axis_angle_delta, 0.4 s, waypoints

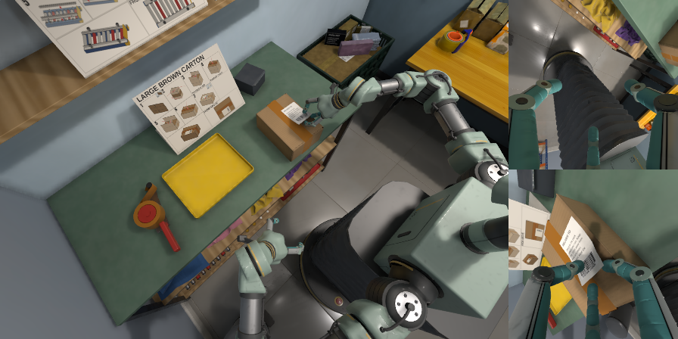R 605 -152 956, 52 24 -82, -85 0 -53, 36, tips 0 -24 147, 20 12 146, -27 14 147. L 332 291 984, 0 -47 -88, 86 -44 24, 104, tips 0 60 147, 52 -30 147, -52 -30 147. Base. Camera 291 396 1782, 33 -24 -91, -68 -73 -5

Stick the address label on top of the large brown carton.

right position: -2.6 0.0 0.8; rotation: -0.19 -0.98 -0.04 1.8; gripper: 3.2; thumb: 0.0 0.0 0.0; index: 0.0 0.0 0.0; middle: 0.6 -0.2 0.0
left position: 0.0 0.0 0.0; rotation: 0.58 0.80 0.11 0.1; gripper: 10.4; thumb: 0.0 0.0 0.0; index: 0.0 0.0 0.0; middle: 0.0 0.0 0.0
base: 0.0 0.0 0.0
